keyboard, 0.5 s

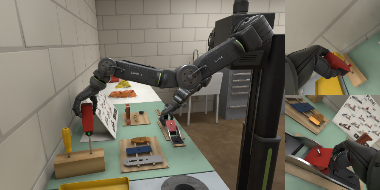R 131 472 1034, 1 100 -7, -100 1 -2, 15, tips 13 25 104, 20 54 106, 5 53 105, -8 34 54, -18 33 48. L -226 258 691, 0 100 0, 98 0 21, 36, tips 13 -15 104, 18 -63 105, 4 -63 105, -10 -60 102, -24 -58 92. Base. Camera 1357, -1 27 96, 100 3 0

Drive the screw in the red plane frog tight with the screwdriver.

R> d12 r51 w7 k2 q1 middle 0 1 0 ring 0 0 1 little 0 0 1 L> d72 r18 w47 e13 x15
